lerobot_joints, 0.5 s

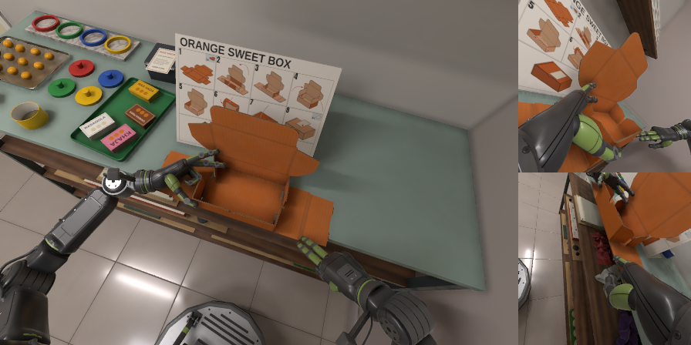R joints 51 43 -41 114 74 -83 -8, 441 -134 861, 0 -4 -100, 47 88 -3, 57, tips 24 75 101, 27 143 97, 5 150 105, -10 37 59, -21 38 54. L joints 7 51 -3 99 134 -45 0, 472 240 926, 1 -99 -12, -98 1 -20, 96, tips 16 3 124, 27 -143 97, 2 -124 127, -10 -37 59, -21 -38 54. Torso joints 312. Base. Camera 299 24 1510, 43 18 -89, 49 -87 6
{"right_j1.pos": 51.0, "right_j2.pos": 42.8, "right_j3.pos": -41.0, "right_j4.pos": 113.6, "right_j5.pos": 74.2, "right_j6.pos": -83.0, "right_j7.pos": -8.0, "right_grip.pos": 59, "right_thumb_x.pos": 23.7, "right_thumb_y.pos": 75.2, "right_thumb_z.pos": 100.6, "right_index_x.pos": 26.7, "right_index_y.pos": 143.5, "right_index_z.pos": 97.3, "right_middle_x.pos": 5.4, "right_middle_y.pos": 150.4, "right_middle_z.pos": 105.3, "right_ring_x.pos": -9.7, "right_ring_y.pos": 37.5, "right_ring_z.pos": 59.3, "right_little_x.pos": -21.1, "right_little_y.pos": 38.0, "right_little_z.pos": 54.3, "left_j1.pos": 6.7, "left_j2.pos": 51.4, "left_j3.pos": -2.9, "left_j4.pos": 98.9, "left_j5.pos": 134.3, "left_j6.pos": -44.8, "left_j7.pos": -0.4, "left_grip.pos": 100, "left_thumb_x.pos": 15.9, "left_thumb_y.pos": 3.0, "left_thumb_z.pos": 123.9, "left_index_x.pos": 26.7, "left_index_y.pos": -143.2, "left_index_z.pos": 97.3, "left_middle_x.pos": 2.3, "left_middle_y.pos": -123.8, "left_middle_z.pos": 126.5, "left_ring_x.pos": -9.6, "left_ring_y.pos": -37.3, "left_ring_z.pos": 58.8, "left_little_x.pos": -21.0, "left_little_y.pos": -37.8, "left_little_z.pos": 54.5, "t1.pos": 312.0, "forward.pos": 0.0, "left.pos": 0.0, "turn_left.pos": 0.0}

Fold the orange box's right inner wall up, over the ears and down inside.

{"right_j1.pos": 28.7, "right_j2.pos": 56.0, "right_j3.pos": -31.5, "right_j4.pos": 125.5, "right_j5.pos": 70.9, "right_j6.pos": -60.3, "right_j7.pos": -6.8, "right_grip.pos": 62, "right_thumb_x.pos": 23.7, "right_thumb_y.pos": 75.2, "right_thumb_z.pos": 101.5, "right_index_x.pos": 27.1, "right_index_y.pos": 143.6, "right_index_z.pos": 96.6, "right_middle_x.pos": 5.0, "right_middle_y.pos": 156.4, "right_middle_z.pos": 98.4, "right_ring_x.pos": -9.9, "right_ring_y.pos": 38.0, "right_ring_z.pos": 59.4, "right_little_x.pos": -20.7, "right_little_y.pos": 38.2, "right_little_z.pos": 54.6, "left_j1.pos": 7.0, "left_j2.pos": 52.2, "left_j3.pos": -4.6, "left_j4.pos": 97.8, "left_j5.pos": 133.9, "left_j6.pos": -44.5, "left_j7.pos": 2.1, "left_grip.pos": 100, "left_thumb_x.pos": 15.4, "left_thumb_y.pos": 1.9, "left_thumb_z.pos": 124.0, "left_index_x.pos": 27.2, "left_index_y.pos": -143.1, "left_index_z.pos": 97.7, "left_middle_x.pos": -14.1, "left_middle_y.pos": -122.0, "left_middle_z.pos": 125.3, "left_ring_x.pos": -9.7, "left_ring_y.pos": -37.2, "left_ring_z.pos": 58.4, "left_little_x.pos": -20.5, "left_little_y.pos": -37.9, "left_little_z.pos": 54.7, "t1.pos": 311.7, "forward.pos": 0.0, "left.pos": 0.1, "turn_left.pos": 0.0}
